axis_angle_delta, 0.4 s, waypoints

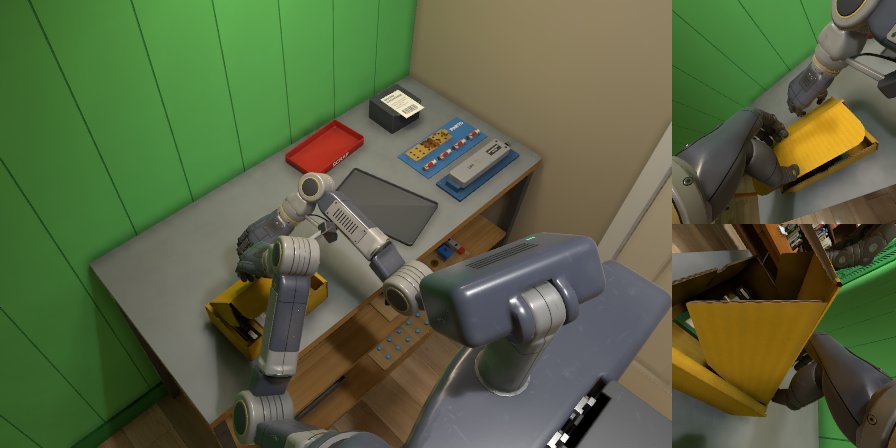R 656 -60 68, 34 14 -93, -1 99 14, 41, tips 15 19 124, 21 75 126, 4 75 126, -13 76 122, -27 77 109. L 522 7 187, 0 0 -100, -100 0 0, 46, tips 15 -16 124, 21 -77 125, 4 -77 125, -13 -78 121, -28 -79 109. Base. Camera -37 356 1147, 46 -44 -77, -70 -71 -1

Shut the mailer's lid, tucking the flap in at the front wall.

right position: -0.6 0.0 -0.2; rotation: -0.53 0.32 0.78 0.1; gripper: 4.2; thumb: 0.0 0.0 0.0; middle: 0.0 0.0 0.0; ring: 0.0 0.0 0.0; little: 0.0 0.0 0.0
left position: -0.3 0.0 -1.8; rotation: 0.00 -1.00 0.05 8.4; gripper: 4.6; thumb: -0.1 -0.1 0.0; index: 0.0 0.0 0.0; middle: 0.0 0.1 0.0; ring: 0.0 0.0 0.0; little: 0.0 0.0 0.0
